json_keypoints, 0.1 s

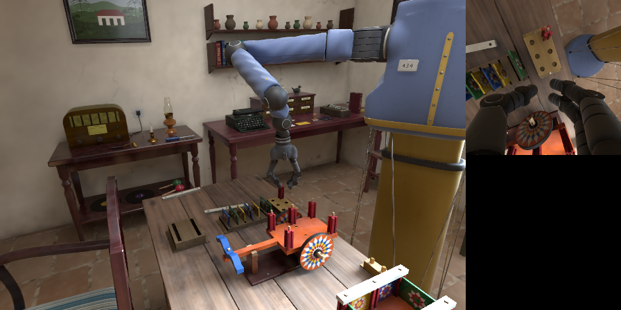R 479 -360 165, -7 3 -100, -69 72 6, 21, tips 0 -22 176, 15 21 178, -15 21 178. Base. Camera 1353 223 676, -66 -67 -34, -70 71 -4
{"arm": {"points": [487.1, -363.1, 284.4, 493.2, -374.6, 163.4, 465.3, -345.1, 166.0], "thumb": [0.0, -22.3, 176.4], "index": [15.2, 21.0, 177.8], "middle": [-15.2, 20.8, 178.3]}, "base": [0.0, 0.0, 0.000]}

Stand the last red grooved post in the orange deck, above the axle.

{"arm": {"points": [449.7, -395.0, 269.1, 457.3, -406.5, 148.1, 428.4, -377.1, 150.5], "thumb": [0.0, -22.2, 176.4], "index": [15.2, 21.6, 177.7], "middle": [-15.2, 21.0, 178.4]}, "base": [-0.1, 0.0, 0.000]}
